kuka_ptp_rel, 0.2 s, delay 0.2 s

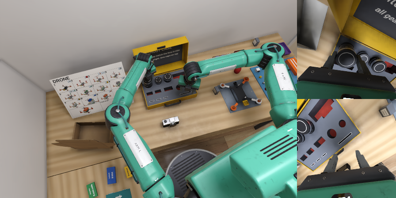R joints 81 38 -88 112 -98 90 -61, 521 -135 151, 0 0 -100, -71 -70 0, 55. L joints 90 6 -107 56 -81 76 -132, 729 18 108, 0 0 -100, 0 -100 0, 59. Torso joints 655. Base. Camera 189 226 1097, 39 -14 -91, -49 -87 -8

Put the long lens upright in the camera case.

R: GRIP(56.0)
L: PTP_REL {A1 -0.20, A2 -0.05, A3 -0.03, A4 -0.18, A5 -0.07, A6 -0.11, A7 -0.11}
L: GRIP(48.5)
